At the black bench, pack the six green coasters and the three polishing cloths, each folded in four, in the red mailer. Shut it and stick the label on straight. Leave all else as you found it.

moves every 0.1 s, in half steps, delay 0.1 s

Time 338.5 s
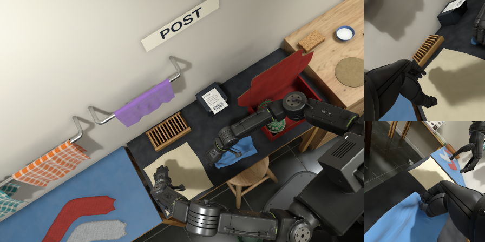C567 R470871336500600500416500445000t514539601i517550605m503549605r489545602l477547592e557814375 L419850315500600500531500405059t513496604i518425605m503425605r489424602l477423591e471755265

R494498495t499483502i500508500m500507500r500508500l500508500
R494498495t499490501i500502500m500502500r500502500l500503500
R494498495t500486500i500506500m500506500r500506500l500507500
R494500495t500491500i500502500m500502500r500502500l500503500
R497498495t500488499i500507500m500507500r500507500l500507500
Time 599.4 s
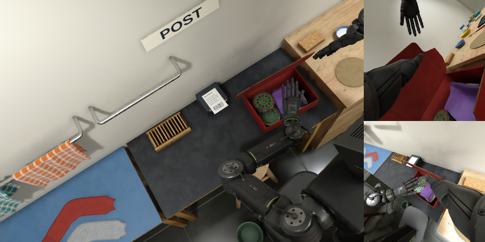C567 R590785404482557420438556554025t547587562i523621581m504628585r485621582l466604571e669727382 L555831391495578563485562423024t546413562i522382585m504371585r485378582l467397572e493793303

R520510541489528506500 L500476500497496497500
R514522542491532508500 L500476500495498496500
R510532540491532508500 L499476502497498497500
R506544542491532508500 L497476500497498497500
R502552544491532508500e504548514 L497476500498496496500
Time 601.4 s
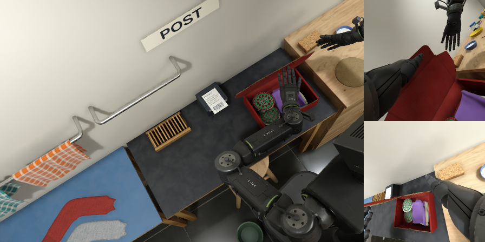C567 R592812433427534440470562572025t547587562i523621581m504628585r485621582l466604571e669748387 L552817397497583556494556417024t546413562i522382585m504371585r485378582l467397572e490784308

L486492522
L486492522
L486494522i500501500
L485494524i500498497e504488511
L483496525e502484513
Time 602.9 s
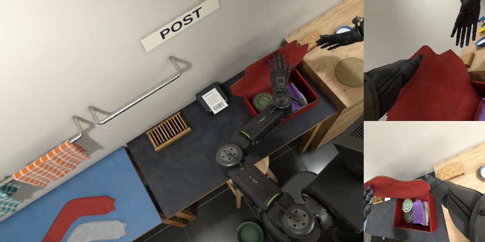C567 R592812433427534440470562572025t547587562i523621581m504628585r485621582l466604571e669747387 L544814411497582556494556418024t546413562i522382585m504371585r485379582l467397572e492779313

L512478476
L510476479e493484502
L506476487r500499499
L504476490r501500500
L502480491
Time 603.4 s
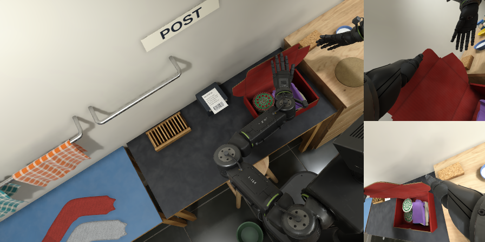C567 R592812433427534440470562572025t547587562i523621581m504628585r485621582l466604571e669747387 L546810408497582557494556418024t546413562i522382585m504371585r485377581l467397572e490776313

L501484493r500501501
L500490494i500501500
L501494496i500498497
hold
hold
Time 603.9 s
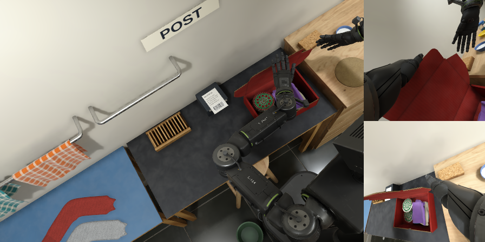C567 R592812433427534440470562572025t547587562i523621581m504628585r485621582l466604571e669747387 L546807407497582556494556418023t546413562i522383586m504371585r485378582l467397572e490775313

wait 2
L498500499
L499500502
L498502506
L498502509
L498504511
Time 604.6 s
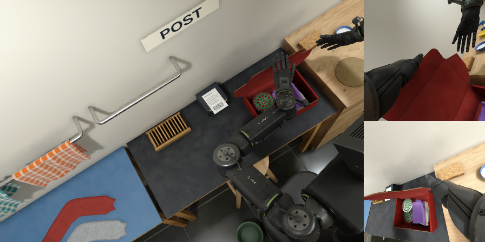C567 R592812433427534440470562572025t547587562i523621581m504628585r485621582l466604571e669747387 L546808407497582556494556417024t546413562i522382585m504371585r485378582l467397572e490775313

L498502511
L499502510
L498502509i500498497
L498504509i501497496
L496504510
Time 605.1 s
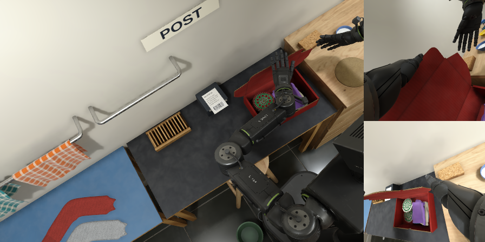C567 R592812433427534440470562572025t547587562i523621581m504628585r485621582l466604571e669747387 L546809410497582556494556418024t546413562i522381584m504371585r485378582l467397572e491775314

L496506510i501498496
L496508510i501501501
L496510507i502499497
L498512506i502500498
L498514506i502500498
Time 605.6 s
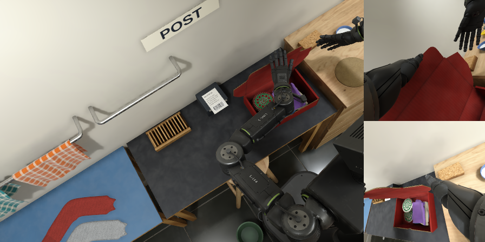C567 R592811433427534440470562572025t547587562i523621581m504628585r485621582l466604571e669748387 L545809413497582557494557418026t546413562i522379580m504371585r485378582l467397572e492776315

L495512509i502503501
L494510510i502503501
L495508512i502502500
L494506510i502501500l499501501
L492506512e506492508
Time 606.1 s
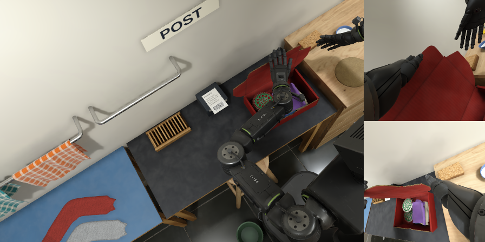C567 R592811433427534440470562572025t547587562i523621581m504628585r485621582l466604571e669748387 L544810415496582558494557418026t546413562i522379579m504371585r485378582l467395569e493777315

L492508512i501501502l499502502e506490508
L492508512l500502502
L494510510l500503502
L494512510i501502503m499500500r501500500l500503503
L492514512l500504503
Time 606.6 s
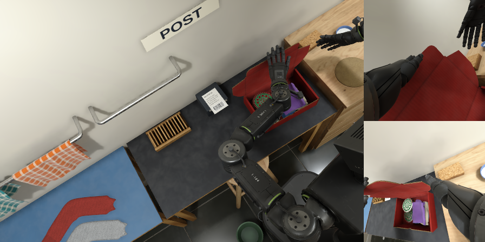C567 R592811433427534440470562572025t547587562i523621581m504628585r485621582l466604571e669748387 L543810418496582558494557418026t546413562i523378578m504370585r485378582l466395569e494775316

L494516510l500503503
L495520509i500503504l500503502
L496524507l500503502
L496528505i500504505m501501501r500501500l500503502
L497532503i500505506l500502501
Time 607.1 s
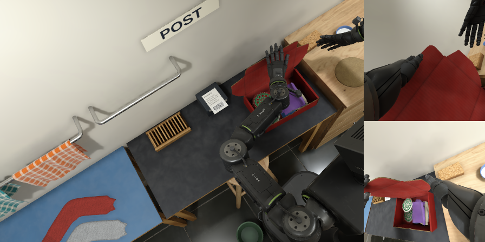C567 R592811432427534440470562572025t547587562i523621581m504628585r485621582l466604571e669748387 L542811420495581558494558419027t546413562i523377578m503370584r485378581l466394568e495775317

L499534502i501506507m501502502l500502501
L499532502m501502502l500502501
L499530502i501506508m501502502r500500501l500502501
L498524499i501506507l500501500
L501522496i501505506m500499500r500499500l501501500
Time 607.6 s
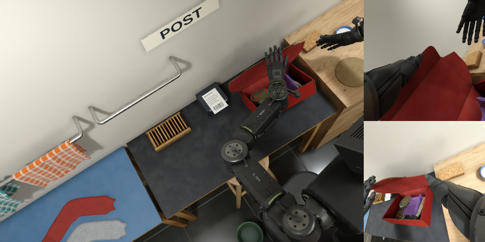C567 R591812433427534440470562572025t547587562i523621581m504628585r485621582l466604571e669748387 L541815421496582558494557418025t546413562i522378579m504372586r486379582l465394568e497778317

L501520496i501506507l501501499
L500518497
L498516499m499500500l500499497
Lm499501501l500500501
L500510497l500499501
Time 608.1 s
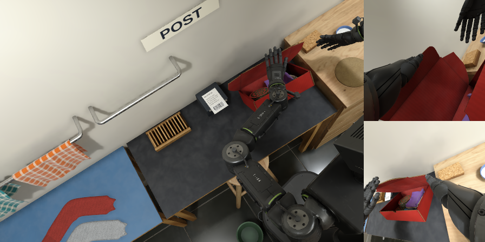C567 R592811433427534440470562572025t547587562i523621581m504628585r485621582l466604571e669748387 L541818420497582558494557418026t546413562i523378580m504370584r485377581l466396569e497780316

Lm500501501r500501501l500501503
L500506497m500502501r499499499l500502503
Lm500501500r500500499l500501502
Lm500501500
Li500505505m500500498r500501501
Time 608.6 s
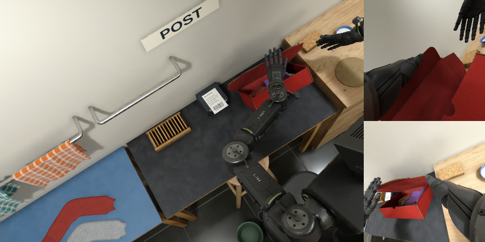C567 R592811433427534440470562572025t547587562i523621581m504628585r485621582l466604571e669747387 L541818421497582557494557418024t546413562i523380582m503372587r485378581l466396571e497780316

hold
Lm500499497l500499499
Lm500499497
Li500504503m500499496
Li500503503m500498495
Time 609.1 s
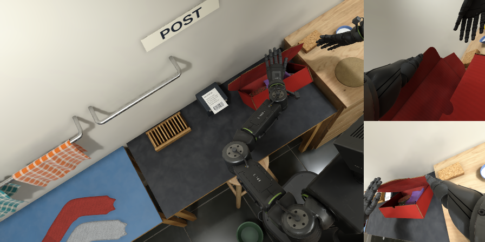C567 R592811433427534440470562572025t547587562i523621581m504628585r485621582l466604571e669747387 L541818421497582557494557418024t546413562i523381583m504372587r485378582l466396570e497780316

L500502497i500504504m500498496
L500500497i500504504m500500501l500501501
L500498497i500505505m500502503
L500498497i500505506m500501502
L500498497m500500501l500501501
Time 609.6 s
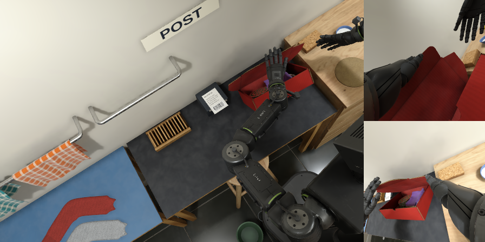C567 R592811433427534440470562572025t547587562i523621581m504628585r485621582l466604571e669747387 L542818421497582557494557418025t546413562i522380581m504372585r485378582l466396571e497780316

L500496497
L498496499i501505505
L498496499
L500496497
L500496497i500505505
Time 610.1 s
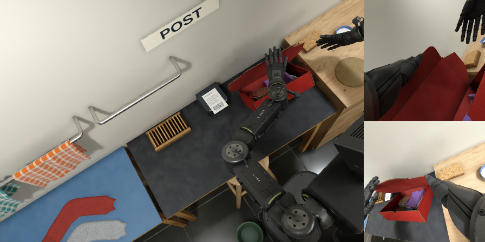C567 R592811433427534440470562572025t547587562i523621581m504628585r485621582l466604571e669747387 L541817421497582557494557418025t546413562i523380581m504371586r485378582l466397572e497779316

L500494497i500505506
Li500504505
L498496499i500505506
L498496496i500505506m500500499
L498496496
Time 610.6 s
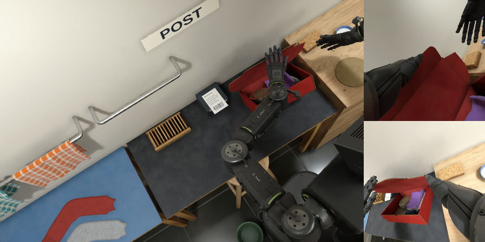C567 R592811433427534440470562572025t547587562i523621581m504628585r485621582l466604571e669747387 L542815421497582557494557418025t546413562i522379581m504371586r485378582l466397572e497778317

L498496496m500500499e498486506
L500496497i500507507
L500494497m500500501
L500494497
L500496494i501504504
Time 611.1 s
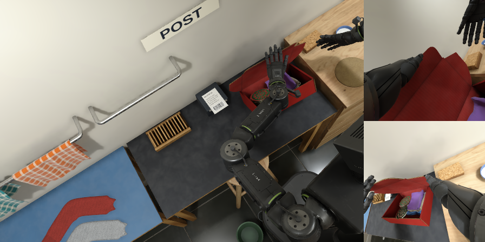C567 R592811433427534440470562572025t547587562i523621581m504628585r485621582l466604571e669748387 L542813420497582557494557418025t546413562i522381583m504371585r485378582l466397572e496777317

L500496494
L500498494i500504503m500500499
L501498496i500504504
L501498496m500500499
L501500496i500505505
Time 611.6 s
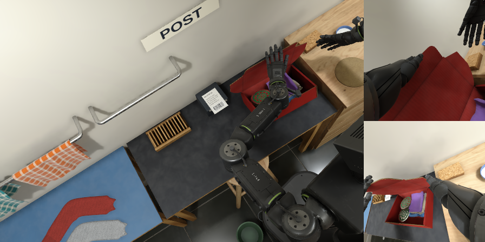C567 R592811433427534440470562572025t547587562i523621581m504628585r485621582l466604571e669748387 L542812420497582557494557418025t546413562i523380581m504371585r485378582l466397572e495776317

L501500493
L501500493i499504505
L502500491
L502500491
L502502491
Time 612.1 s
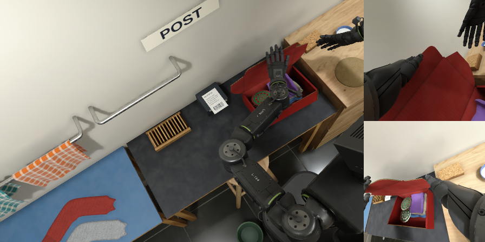C567 R592811433427534440470562572025t547587562i523621581m504628585r485621582l466604571e669748387 L542811419497582557494557418025t546413562i523379580m504371585r485378582l466397572e495775317

L502502491i500506506
L504502493
L502502491i499506506
L502504491i499506507
L502504491
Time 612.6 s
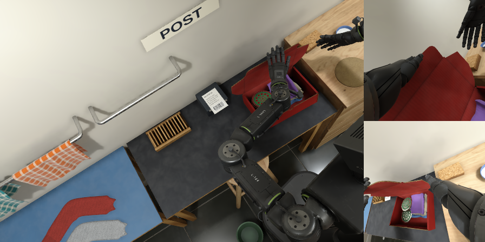C567 R592811433427534440470562572025t547587562i523621581m504628585r485621582l466604571e669748387 L543811417497582557494557418025t546413562i522380581m504371585r485378582l466397572e494776316

L502506491
L502506491i500506507
L502506491
L501506493i500506507
L501506493i500505506
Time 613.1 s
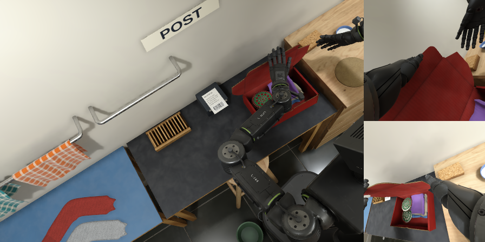C567 R592811433427534440470562572025t547587562i523621581m504628585r485621582l466604571e669748387 L544811416497582558494557418025t546413562i522378580m504371585r485378582l466397572e494776316

L502506491
L502506491i500507507
L502506491i500507508
L502506494i500506507
L502506494i500507507
